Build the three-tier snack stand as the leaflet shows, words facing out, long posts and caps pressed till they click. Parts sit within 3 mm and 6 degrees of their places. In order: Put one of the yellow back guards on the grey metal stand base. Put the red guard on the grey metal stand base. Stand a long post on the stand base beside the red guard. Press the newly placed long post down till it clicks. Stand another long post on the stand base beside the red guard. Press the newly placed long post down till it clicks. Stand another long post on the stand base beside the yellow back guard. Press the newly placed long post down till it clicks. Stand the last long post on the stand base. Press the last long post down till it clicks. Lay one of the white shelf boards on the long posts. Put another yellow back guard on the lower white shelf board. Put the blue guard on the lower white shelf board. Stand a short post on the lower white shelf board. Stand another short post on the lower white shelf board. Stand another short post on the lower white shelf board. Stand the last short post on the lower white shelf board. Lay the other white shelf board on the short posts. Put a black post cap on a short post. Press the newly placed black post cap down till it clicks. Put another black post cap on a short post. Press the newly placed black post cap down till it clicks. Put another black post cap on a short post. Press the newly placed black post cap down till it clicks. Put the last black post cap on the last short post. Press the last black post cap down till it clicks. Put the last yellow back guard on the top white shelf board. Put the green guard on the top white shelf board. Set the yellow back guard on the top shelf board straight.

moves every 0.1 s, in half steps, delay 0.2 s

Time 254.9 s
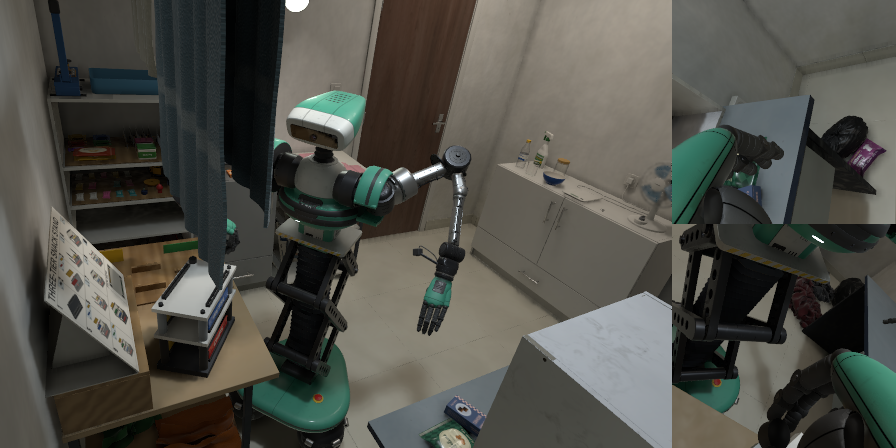C528 R435685534501600494590502543017t515529624i524561625m507561625r490543557l478541552e381647598 L597714514502600505541494591096t515512623i521394624m504394625r487393622l472396602e615613599

R511532483
R501528498
hold
R500500500
hold
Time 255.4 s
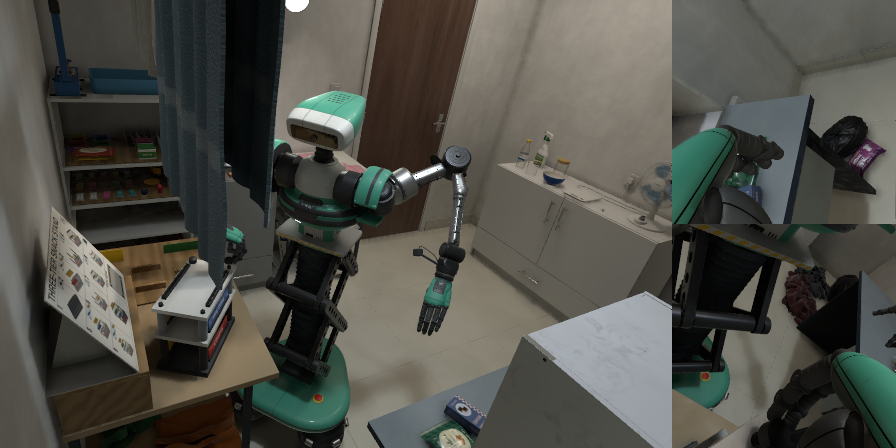C528 R441687526501600494590502543017t515529624i524561625m507561625r490543557l478541552e385649589 L597714514502600505541494591096t515512623i521394624m504394625r487393622l472396602e615613599

hold
R497502501500500496500
R496504500501500489500
R496510500501500489500
R498514499
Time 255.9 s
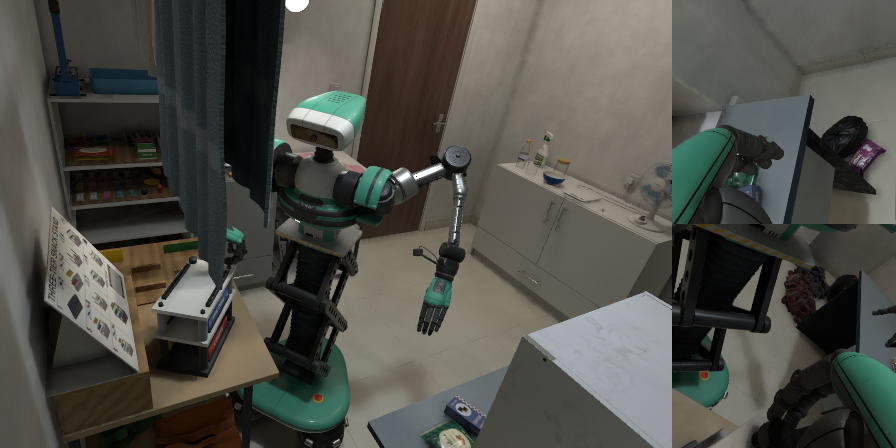C528 R441687526502600493590501543017t515529624i524561625m507561625r490543557l478541552e385649589 L597714514502600505541494591096t515512623i521394624m504394625r487393622l472396602e615613599

R498516499
R500516500
hold
R500504500t499507499m499495498
R500500500
